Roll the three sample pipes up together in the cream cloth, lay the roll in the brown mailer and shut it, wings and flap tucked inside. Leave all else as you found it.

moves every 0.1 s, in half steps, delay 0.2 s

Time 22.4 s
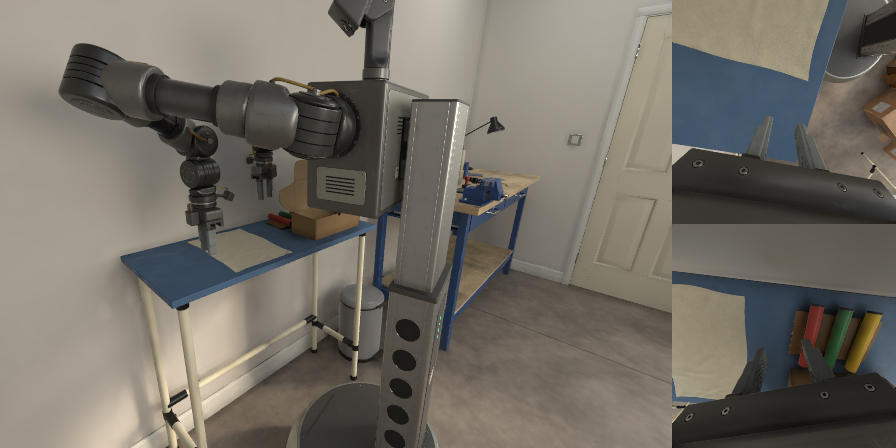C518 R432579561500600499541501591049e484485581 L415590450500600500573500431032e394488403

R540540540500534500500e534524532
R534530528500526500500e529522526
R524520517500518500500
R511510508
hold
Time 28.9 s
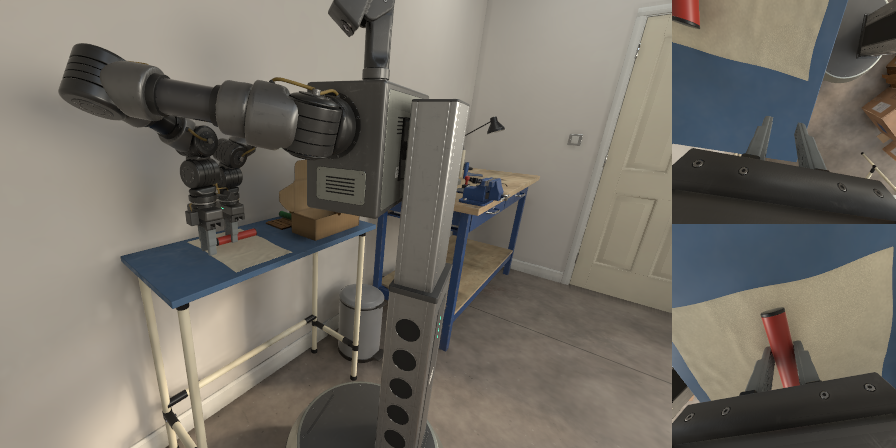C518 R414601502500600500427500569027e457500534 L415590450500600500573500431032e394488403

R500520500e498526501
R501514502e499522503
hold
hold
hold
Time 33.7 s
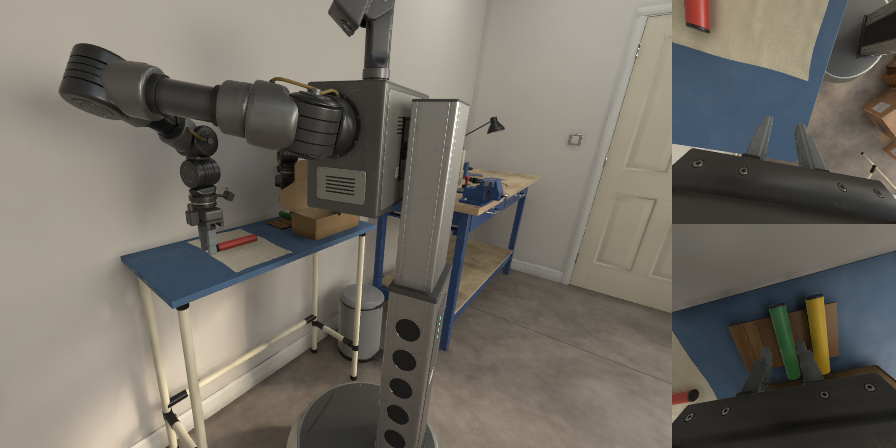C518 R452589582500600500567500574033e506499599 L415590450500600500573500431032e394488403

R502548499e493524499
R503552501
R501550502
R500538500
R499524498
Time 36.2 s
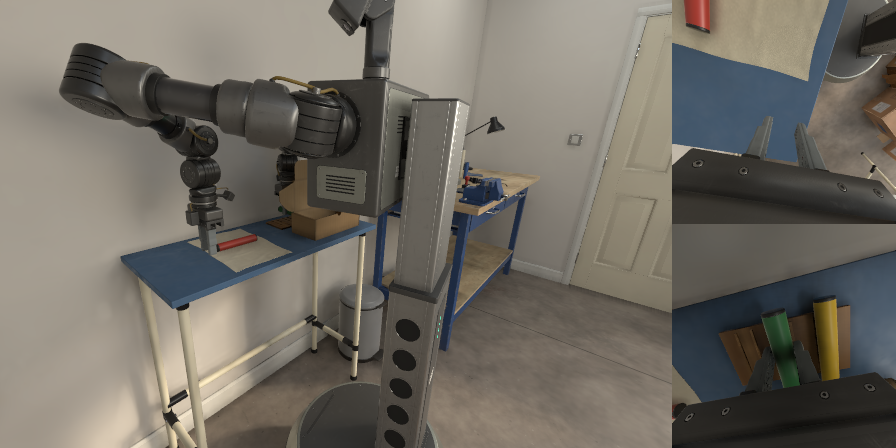C518 R451597581500600500566501575027e504503598 L415590450500600500573500431032e394488403

R446480446502466499500e442480460
R447486439500462500500e438478453
R452486435500462500500e443482453
R457488432500462500500
R461494430500462500500
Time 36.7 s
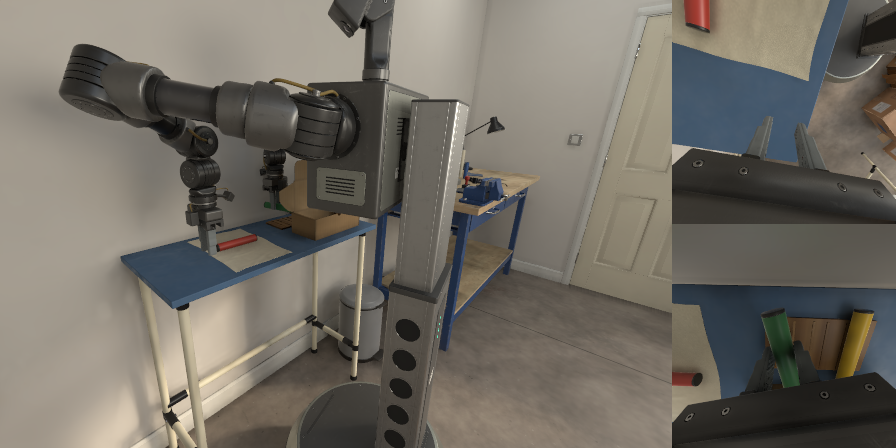C518 R438590569500600500543500590027e491498589 L415590450500600500573500431032e394488403

R461492428500462500500
R468494427500462500500
R473498424500462500500
R476500420498462501500
R479502419500462500500
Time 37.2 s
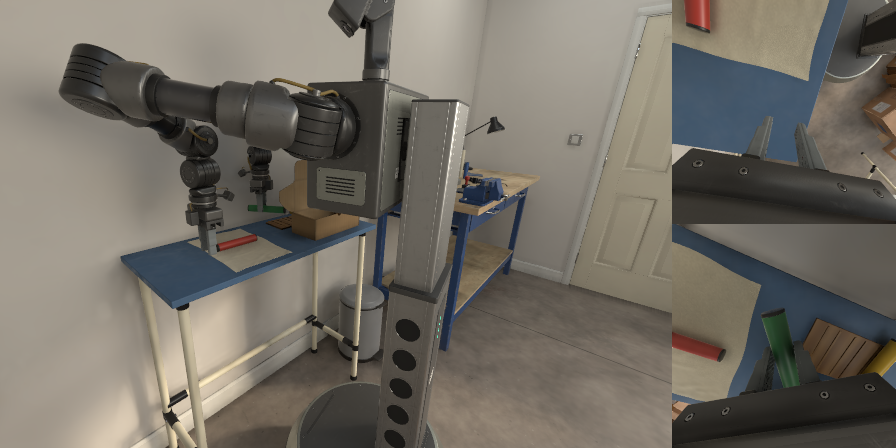C518 R428588551500600500510500600027e478496577 L415590450500600500573500431032e394488403

R482504420500462500500e462492443
R486506418500462500500
R489506416500462500500
R491506415500462500500
R495510418498462501500
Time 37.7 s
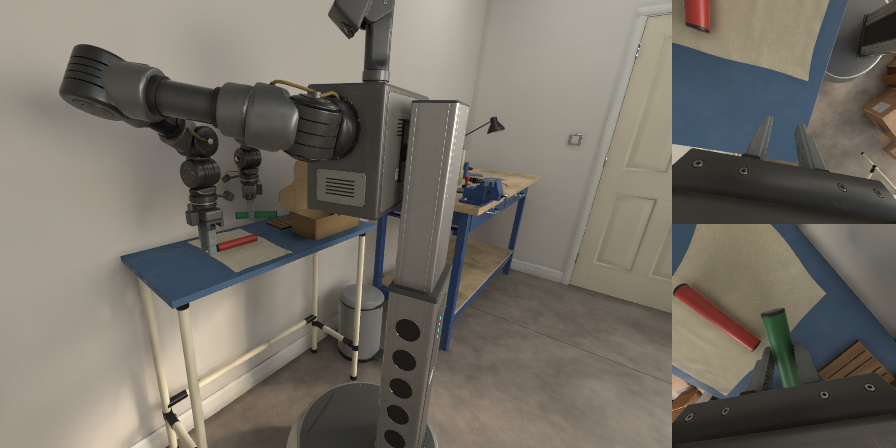C518 R423589531500600500476500597027e468495563 L415590450500600500573500431032e394488403

R496512417498462501500
R497512419500464500500
R497514419500464500500
R500518424500466500500
R503528438500472500500e483510448
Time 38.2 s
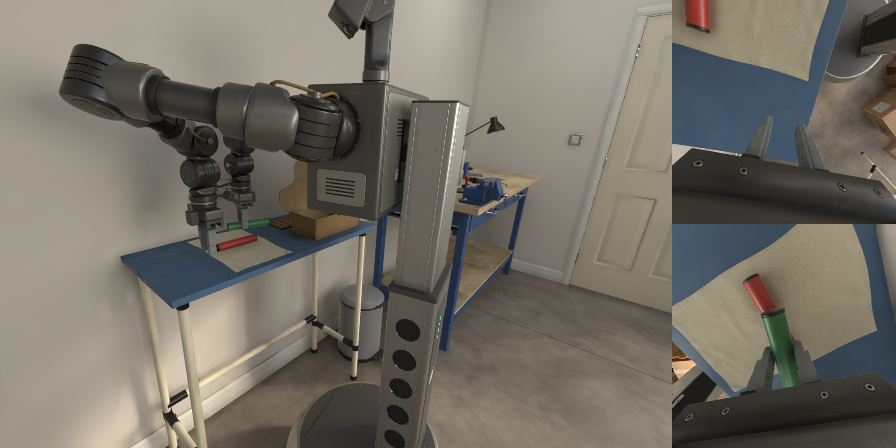C518 R421592509500600500444500583027e461497548 L415590450500600500573500431032e394488403

R502534459500480500500
R501532479
R501526493500496500500
hold
hold
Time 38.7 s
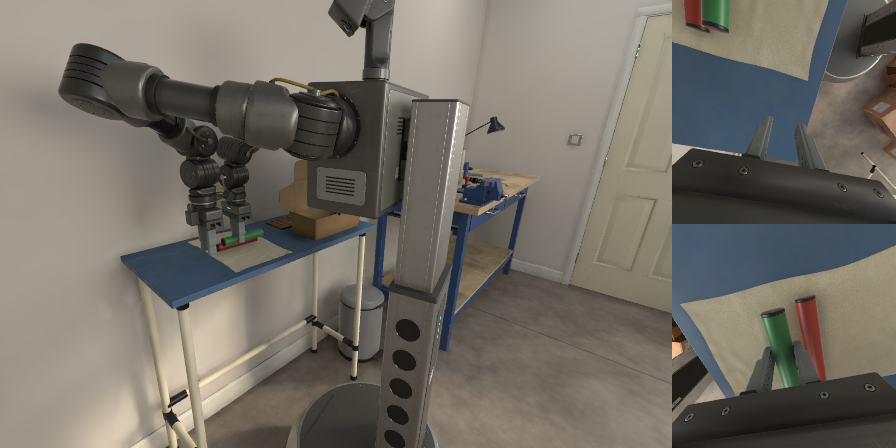C518 R421599495500600500428500569027e457501536 L415590450500600500573500431032e394488403

R500498500
hold
hold
R501504502
R501510502
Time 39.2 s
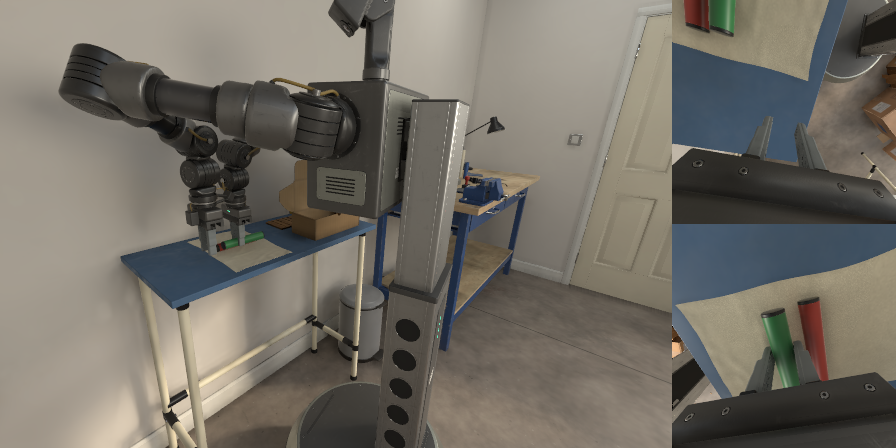C518 R422601495500600500427500569027e457502535 L415590450500600500573500431032e394488403

R500518500
R499524498501500502500
R500522500
R500514500
R500506500
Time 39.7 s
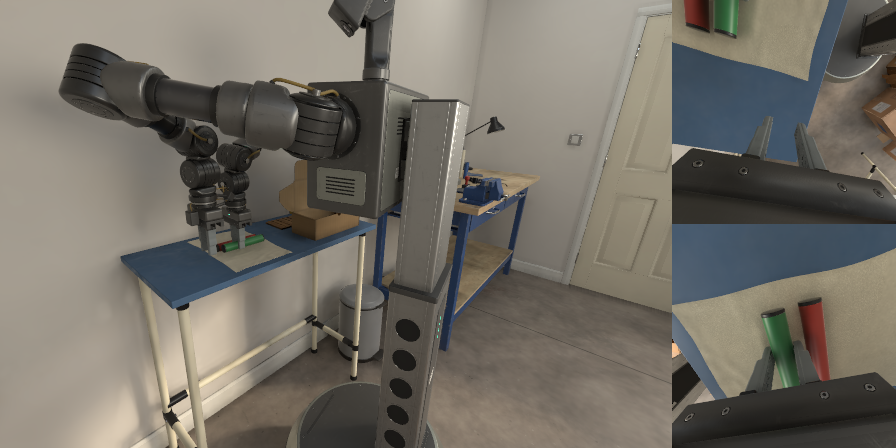C518 R421605495500600500428500569027e457505535 L415590450500600500573500431032e394488403

hold
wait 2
R500502500500500500510
R500502500500500500506
hold
hold
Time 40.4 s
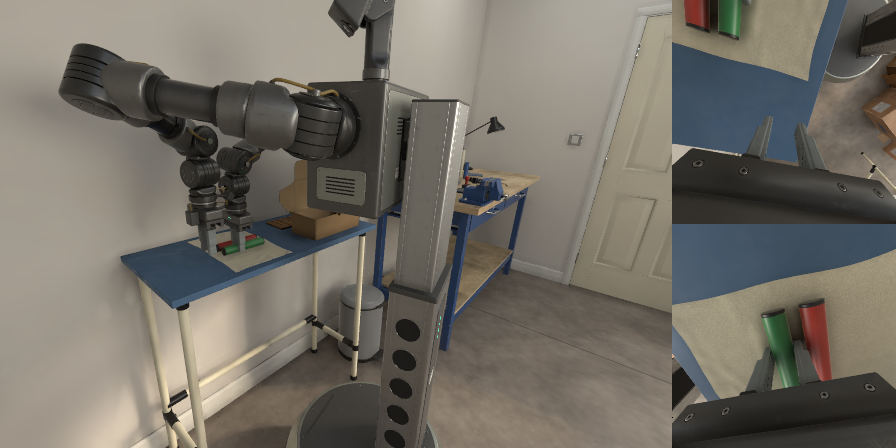C518 R421607495500600500428499569027e457506534 L415590450500600500573500431032e394488403

hold
R500498500
R500496500
R500484500
R501472502
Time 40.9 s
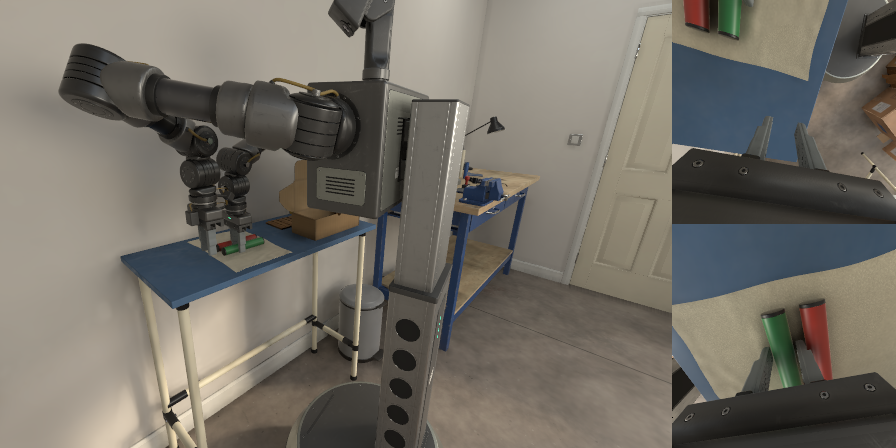C518 R421607495500600501427499569033e457507534 L415590450500600500573500431032e394488403

R501456515498504501500
R503448532500510500500
R503450559500518500500
R501458582500526500500
R503466599499532498500e529470575
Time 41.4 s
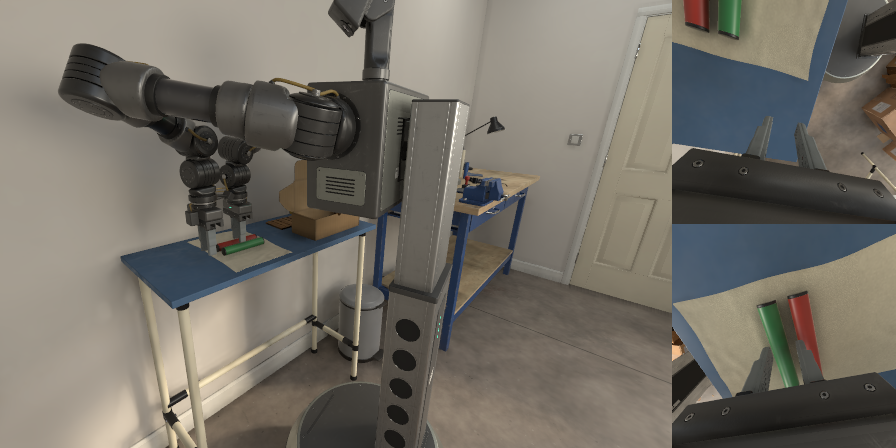C518 R421597499499600500431499572033e458501539 L415590450500600500573500431032e394488403

R505470607499534498500
R508474610500536500500
R513476610500538500500
R518482607500538500500
R520484606500538500500
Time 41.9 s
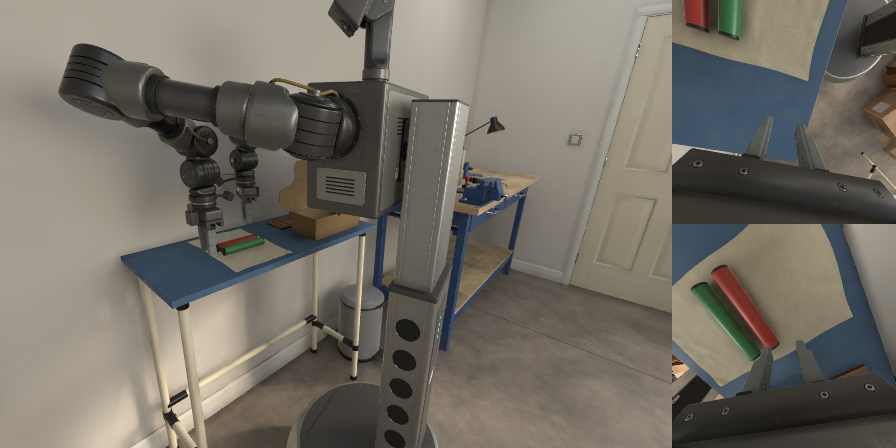C518 R423589525499600500455500589033e465494558 L415590450500600500573500431032e394488403

R523488600500538500500e547488563
R526490597502538499500
R530494592502538499500
R535496588500538500500
R540498585500540500500
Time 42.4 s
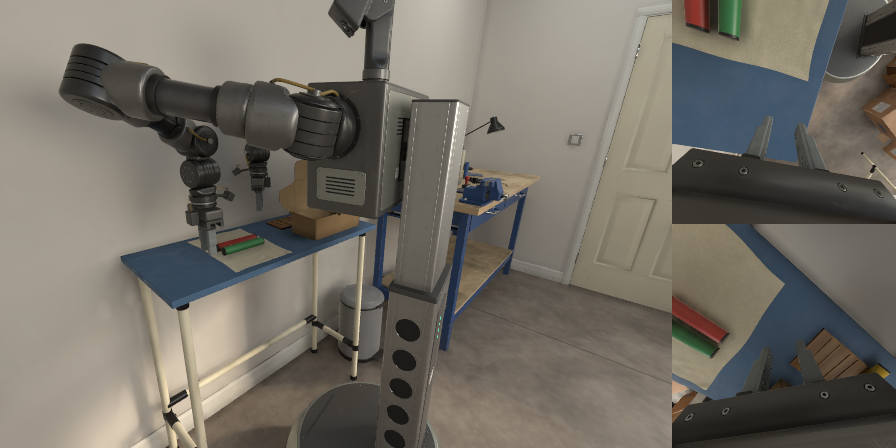C518 R428586552500600500487500599033e477492575 L415590450500600500573500431032e394488403

R542500580500538500500
R546504573500538500500e555504546
R548504570500540500500e555500542
R552506563500538500500
R555506562500538500500
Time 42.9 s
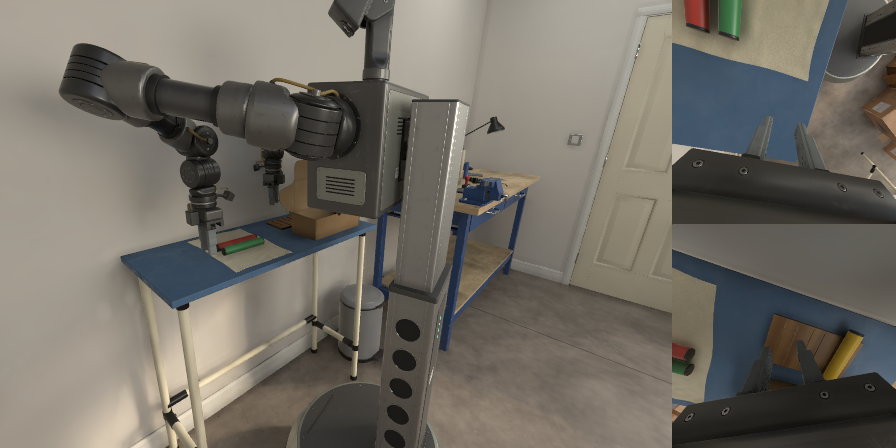C518 R439586572500600500522500597033e491494589 L415590450500600500573500431032e394488403

R559508555500538500500
R560510553502538499500
R559510546502536499500
R556510541500534500500
R544508529500526500500
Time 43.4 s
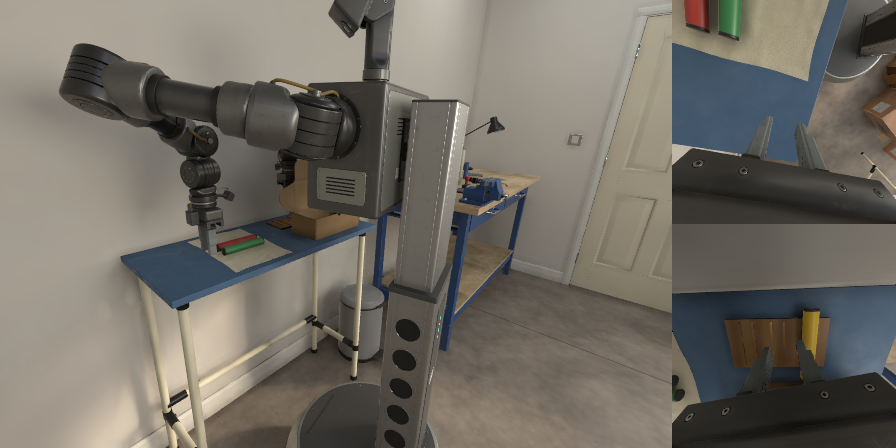C518 R454588587500600501554500584033e507496599 L415590450500600500573500431032e394488403

R530504519500518500500
R513502509
hold
hold
hold
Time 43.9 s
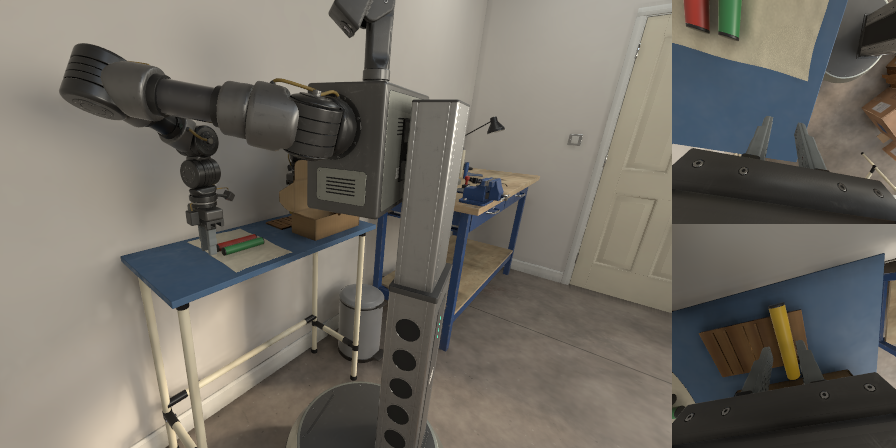C518 R462589593500600501567500574033e517498604 L415590450500600500573500431032e394488403

hold
R502508499500500500515
R502520499e495504498
R500538500499502498500
R500548500
R500554500
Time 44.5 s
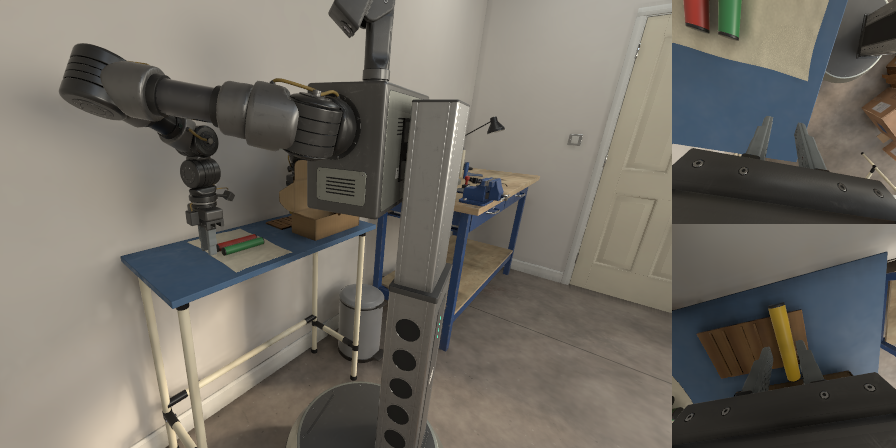C518 R462591593500600500567500574034e517498604 L415590450500600500573500431032e394488403

R500548500
R500536500
R502524499
R500510500
hold
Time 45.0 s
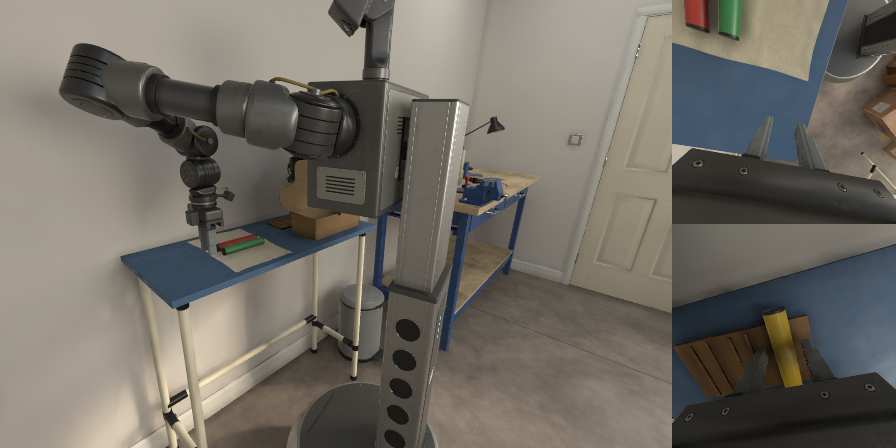C518 R462603593501600500568499573048e514505603 L415590450500600500573500431032e394488403

hold
hold
R500500500498500501468
hold
R500500500500500500500
hold
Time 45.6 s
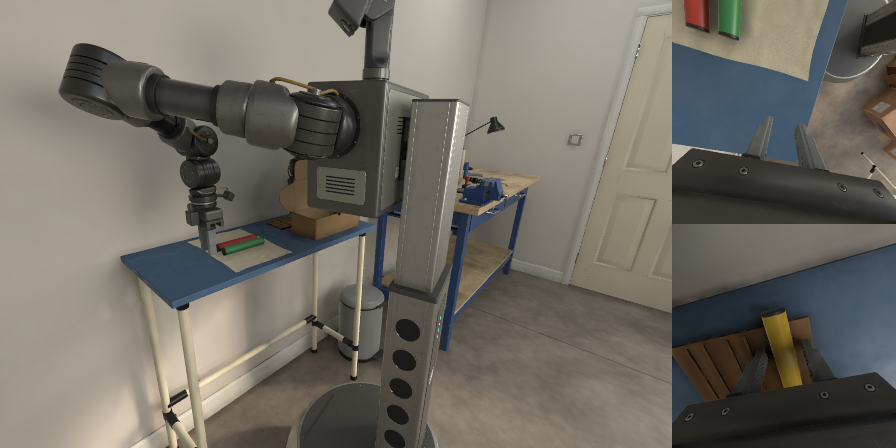C518 R462605593500600500568500573041e514506603 L415590450500600500573500431032e394488403

hold
hold
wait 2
R502488499
R499474498
R493458495500496500500
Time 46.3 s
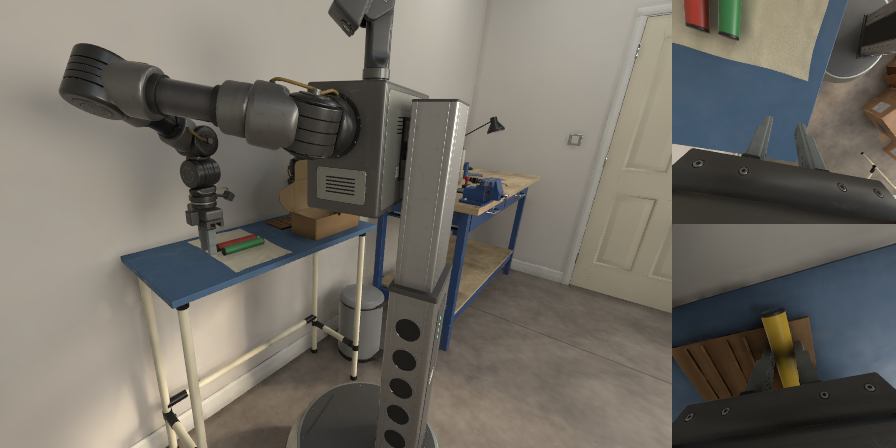C518 R462605593500600500568500573027e514506603 L415590450500600500573500431032e394488403

R484448486500492500500
R466452472500482500500e468466485
R447462457500474500500
R434474444500468500500
R429482435500464500500
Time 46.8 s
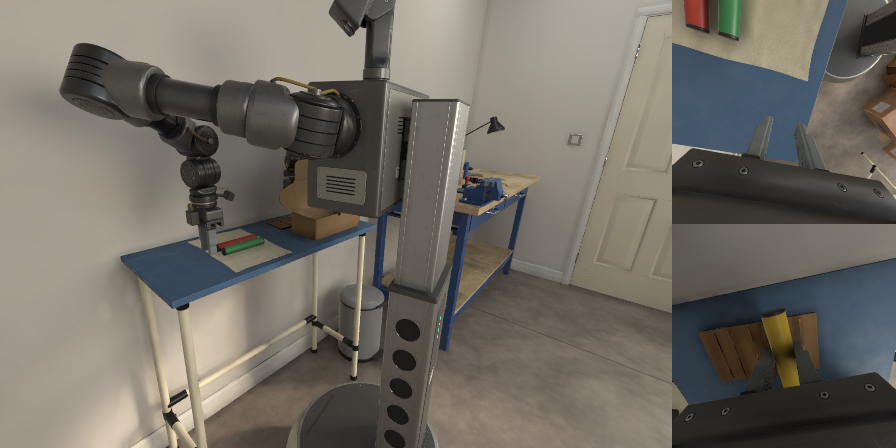C518 R457594589500600500561500579027e512500602 L415590450500600500573500431032e394488403

R433486428500462500500
R435486423500462500500e425484448
R440488420500462500500
R444488416500462500500
R451490411500462500500
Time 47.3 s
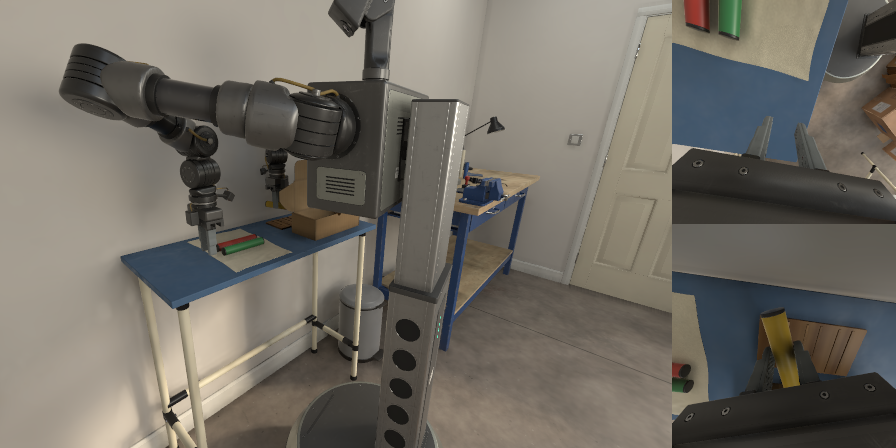C518 R440590572500600500533500594027e494497591 L415590450500600500573500431032e394488403

R457492410500462500500
R462494407500462500500
R470496403498462501500e451492442
R475498401498462501500e454492440
R481500400500462500500e455494437
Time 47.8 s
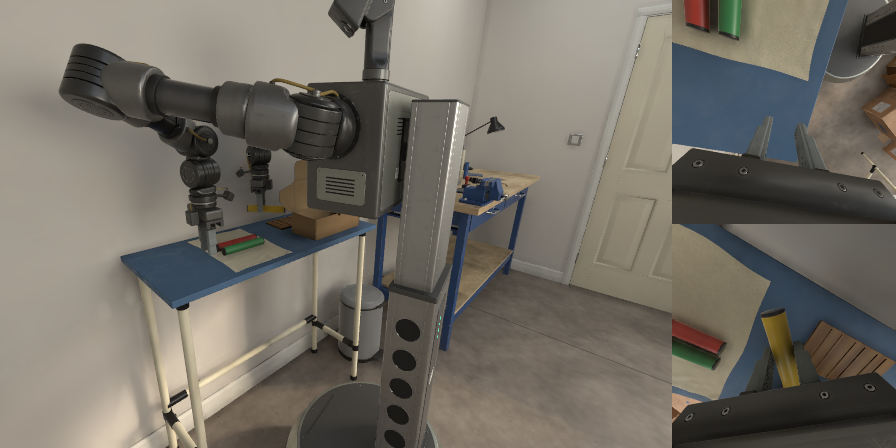C518 R428588548501600500499500600027e478495577 L415590450500600500573500431032e394488403

R487502399500462500500e458502438
R492504399500462500500e461498435
R501510399500462500500
R504510397500462500500
R509512397500462500500
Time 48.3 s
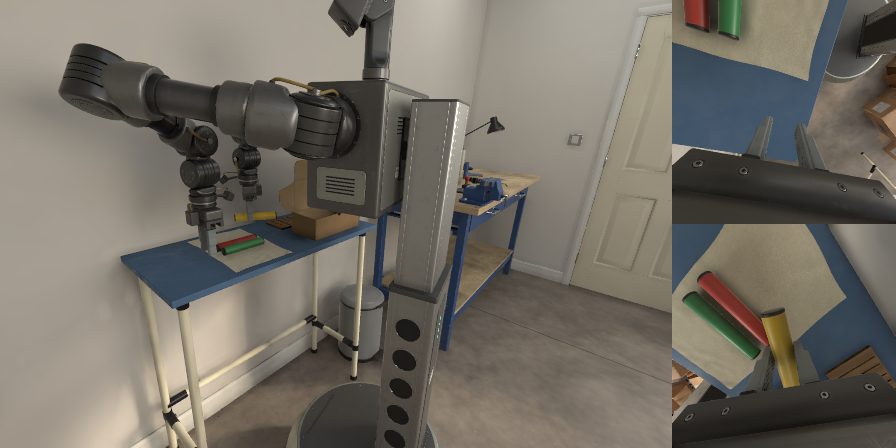C518 R424589523500600500465500594027e467494560 L415590450500600500573500431032e394488403

R511514401500464500500
R515518405498464501500
R518522411498466501500
R516530429500472500500
R511536450500480500500e488520450
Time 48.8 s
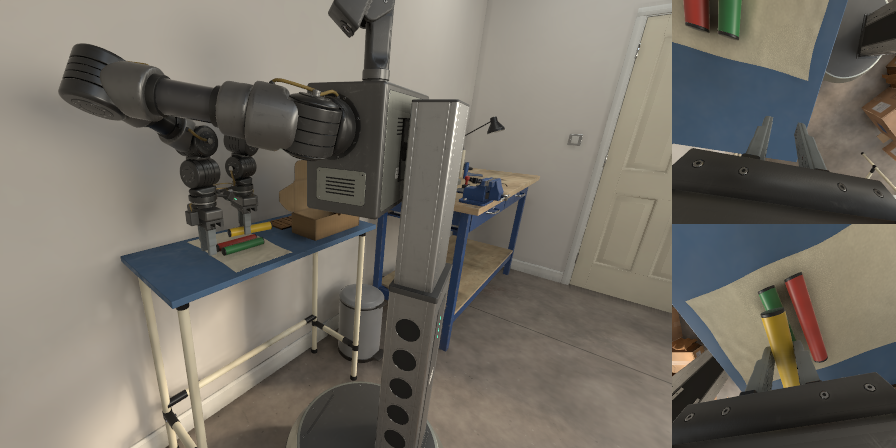C518 R427593497500600500436500577027e459497543 L415590450500600500573500431032e394488403

R507534474500490500500
R504526491
R502516499
hold
hold
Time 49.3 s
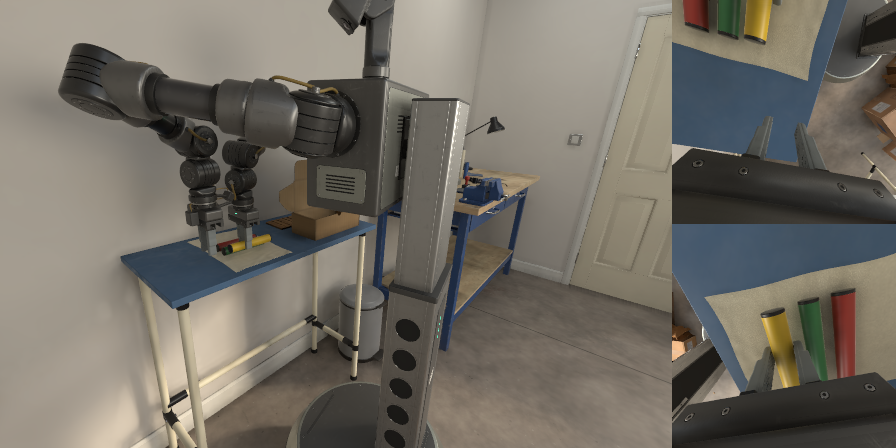C518 R429601488500600500428500569027e457502533 L415590450500600500573500431032e394488403

hold
R500502500
R500510500
R502518499500498500500
R502522499
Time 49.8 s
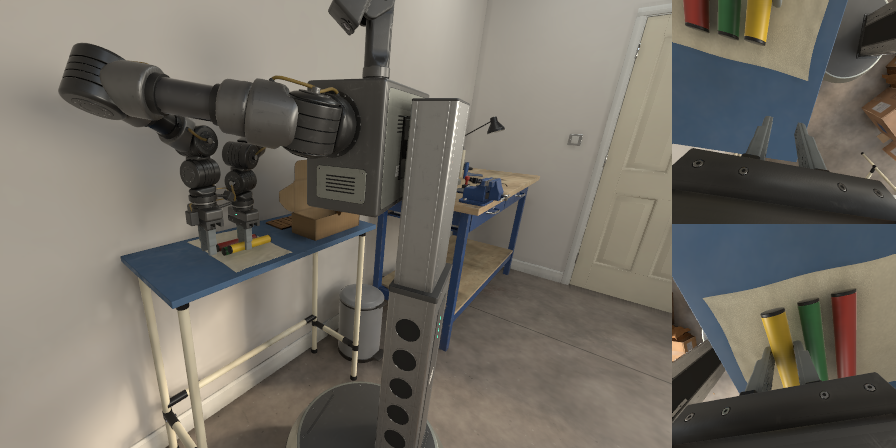C518 R429602487500600500428500569027e457503533 L415590450500600500573500431032e394488403

R500518500
R500514500
hold
hold
hold
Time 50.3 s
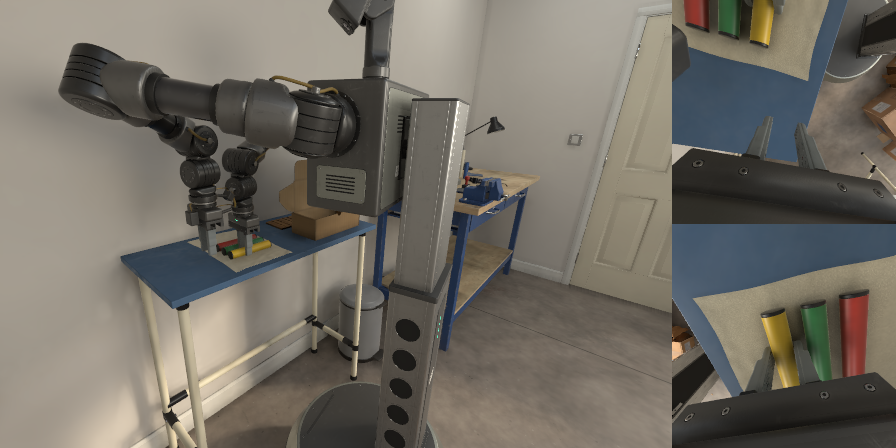C518 R429606487500600500427500568027e456506532 L415590450500600500573500431032e394488403

R501500502500500500510
R501500502500500500505
hold
hold
hold
hold
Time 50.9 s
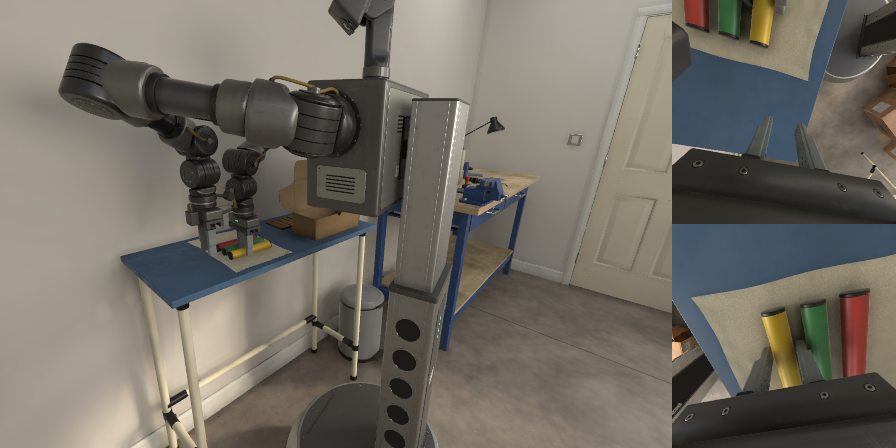C518 R429606488500600500427500568032e457506533 L415590450500600500573500431032e394488403

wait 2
R500494500
R500486500
R504474500 L503500501
R511462499 L507502505
R523460502 L515506513
R540468504 L527512522502500499500
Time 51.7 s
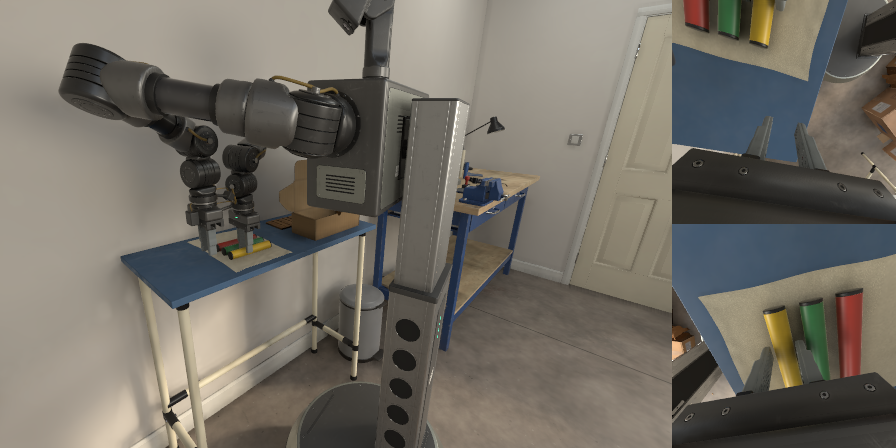C518 R430603487500600500427500568032e457505533 L415590450500600500573500431032e394488403

R560482508 L539516534504500498500
R575492507e508492530 L550522542504500498500
R580498507e507496528 L552522546504500498500
R577502506e505500524 L550522542503500496500
R563502504 L539518534
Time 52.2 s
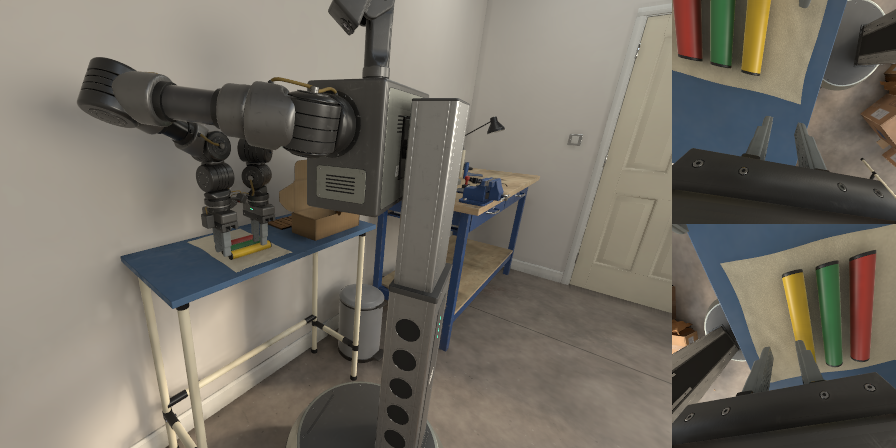C518 R443597489500600500427500568032e458500540 L424594458501600502573500431032e394492412

R547502504 L530514523
R525500501 L518506513502500499500
L507502505
R502500499
hold
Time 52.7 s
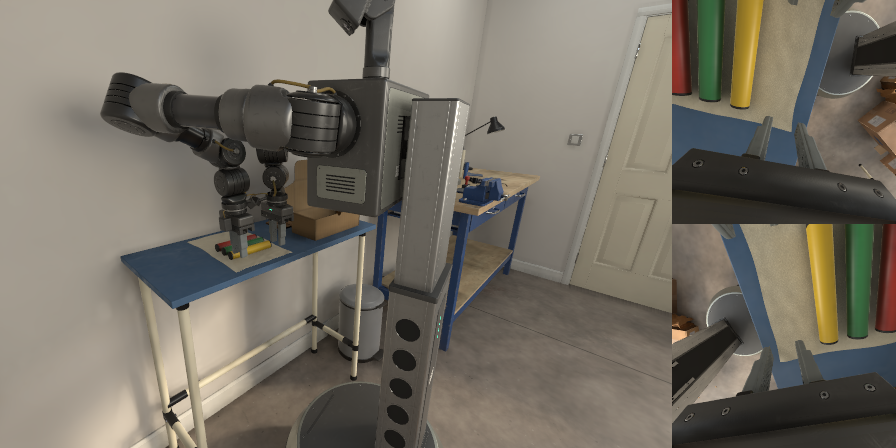C518 R455597490500600500427500568032e459500543 L432597465503600503573500431032e396497423

hold
R498516501500502500500 L496516502500502500500
R496532497500506500500 L492532502500504500500
R494544496500506500500 L491544500502506499500
R495544498500504500500 L491542500
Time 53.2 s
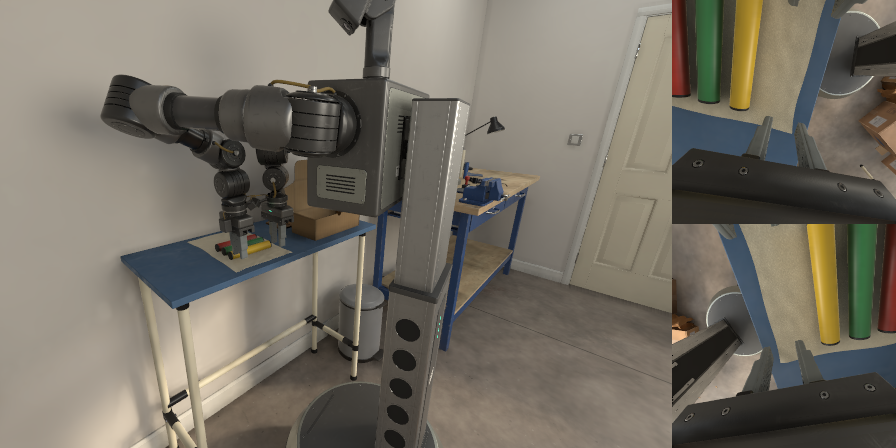C518 R455599490500600500428500569032e459501543 L431600465503600503572500431032e396498423

R497536499 L495536498500502500500e498522501
R499522498 L500522500
R502510499 L501508502
hold
hold
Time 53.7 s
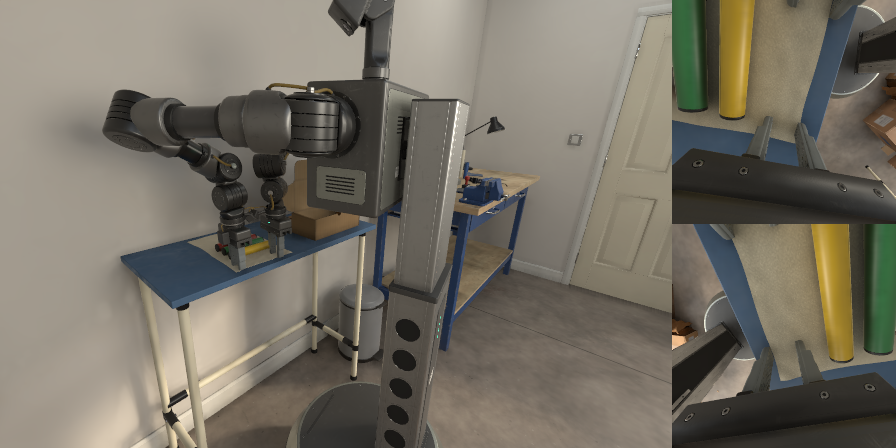C518 R454608489500600500429500571032e459509542 L430608465503600504570500429032e396504423

hold
hold
R500504500500502500490 L500504500500500500490
R500504500500502500490 L500504500500500500490
R500504500500500500490 L500504500502500499490
R501504502500500500490 L500504500502500499490
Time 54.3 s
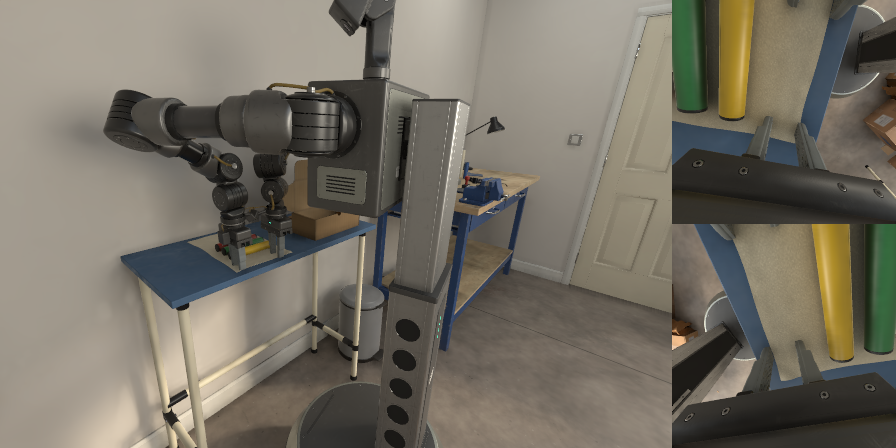C518 R454608489500600500430500571032e459509542 L430608465503600503570500429032e396505423

R501504502500500500490 L500504500500500500490
R501504502500500500490 L498504501500500500494
L498504501500500500494
R501504502500500500494 L499504498500500500495
R500504500500500500494
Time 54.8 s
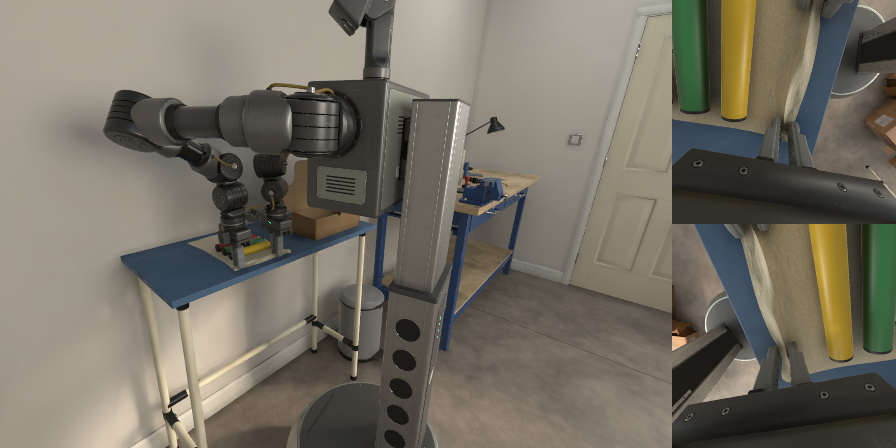C518 R455608489500600500430500571013e459510542 L430608465503600504570500429011e396505423

R500504500
hold
hold
hold
hold
